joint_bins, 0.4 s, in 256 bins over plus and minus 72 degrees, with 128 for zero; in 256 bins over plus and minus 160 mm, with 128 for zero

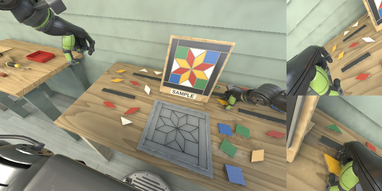R joints 102 48 -122 87 71 -37 59, 605 -273 -1, 1 12 -99, 100 -6 0, 26, tips 16 18 106, 16 76 107, 7 43 74, -10 40 66, -22 39 60. L joints 15 112 18 122 105 -75 38, 363 338 282, 0 0 -100, -100 0 0, 28, tips 16 -17 107, 16 -77 107, 6 -43 74, -10 -40 66, -22 -39 60. Torso joints 347. Base. Camera 97 27 475, 64 23 -73, 33 -94 0

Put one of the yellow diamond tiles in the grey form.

126 127 128 127 127 129 129 70 129 128 128 128 128 128 128 128 128 128 128 128 128 128 128 128 128 128 128 128 128 128 75 128 128 128 128 128 128 128 128 128 128 128 128 128 128 128 128 128 128 128
